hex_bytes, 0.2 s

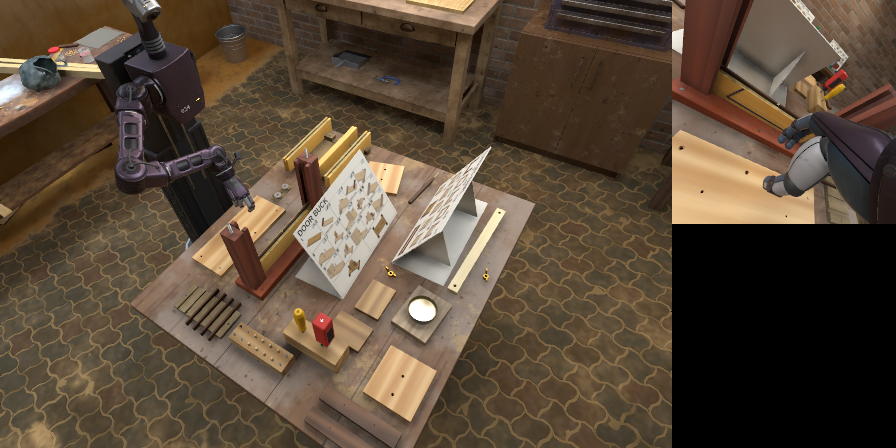R -402 1078 1009, -1 100 0, 67 1 -74, 45, tips 12 10 104, 20 68 106, 6 68 105, -8 34 55, -18 32 50. Base. Camera 1232, -6 77 64, 100 8 0

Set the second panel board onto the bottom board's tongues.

8078028008008008006F98008008008008008008008008008008008008008008008248B38DE
